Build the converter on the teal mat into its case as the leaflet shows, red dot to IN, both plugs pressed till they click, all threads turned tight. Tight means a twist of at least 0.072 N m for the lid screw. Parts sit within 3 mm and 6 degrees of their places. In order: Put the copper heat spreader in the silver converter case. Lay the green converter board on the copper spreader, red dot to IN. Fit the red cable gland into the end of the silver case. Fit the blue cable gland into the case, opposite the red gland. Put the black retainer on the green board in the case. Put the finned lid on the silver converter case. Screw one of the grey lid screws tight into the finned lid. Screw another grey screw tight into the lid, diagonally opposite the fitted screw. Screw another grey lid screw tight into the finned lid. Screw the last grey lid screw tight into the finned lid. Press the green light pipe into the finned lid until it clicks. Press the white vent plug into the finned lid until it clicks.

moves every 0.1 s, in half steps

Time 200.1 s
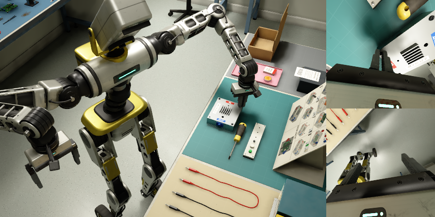C545 R426702386500600500425500434110e363665418 L589776528500600500402500479008e556691584

L500500500500622500500
L501500502500620500500
L501500502500620500500
L503500501499622498500
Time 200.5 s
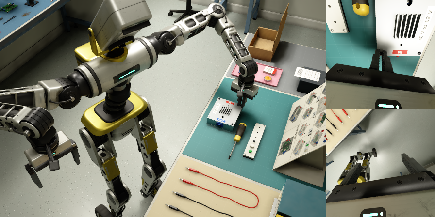C545 R425702386500600500425500434110e363665418 L588776528499600500430500571008e556690584

L502500499499622498500
L501500497500620500500
L499500498500620500500
L499500498500622500500
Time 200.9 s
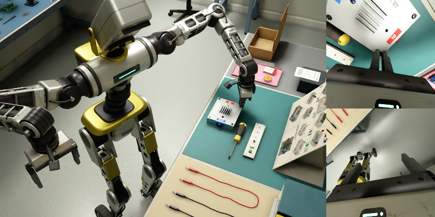C545 R425702386500600500425500434110e363665418 L589776528500600500501500600008e556690584

L499500498500622500500
L499500498498614501500
L499500498498572501500
hold
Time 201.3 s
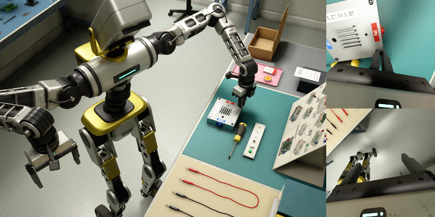C545 R426702386500600500425500434110e363665418 L589776528500600500577500564008e556690584

L500500500500504500500
hold
L500500500500500500510
L500500500500498500507
L500500500500490500500
